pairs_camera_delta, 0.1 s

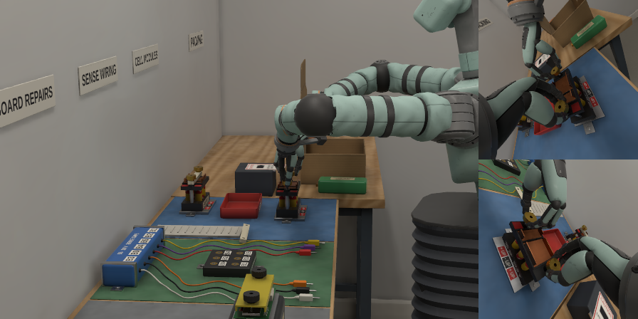R 138 35 2158, 3 98 21, -96 8 -26, 15, tips 15 25 104, 20 55 105, 4 52 104. L 125 57 2053, 2 98 20, 18 20 -96, 15, tips 8 -26 103, 21 -52 105, 5 -55 105. Base. Camera 588, -2 -98 -21

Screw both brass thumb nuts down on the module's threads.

R: position x=+0 y=+0 z=-1 rotation rx=-1.1 ry=-22.6 rz=-4.7 grip=-15 thumb thumb_x=-1 thumb_y=+10 thumb_z=-3 index index_x=-1 index_y=-8 index_z=-2 middle middle_x=+0 middle_y=-5 middle_z=-2 | L: position x=-1 y=-1 z=+0 rotation rx=-0.5 ry=-22.8 rz=-4.9 grip=-15 thumb thumb_x=+5 thumb_y=-13 thumb_z=-4 index index_x=-2 index_y=+7 index_z=-2 middle middle_x=+0 middle_y=+8 middle_z=-3 | base forward=+0 left=+0 turn_left=+0.0
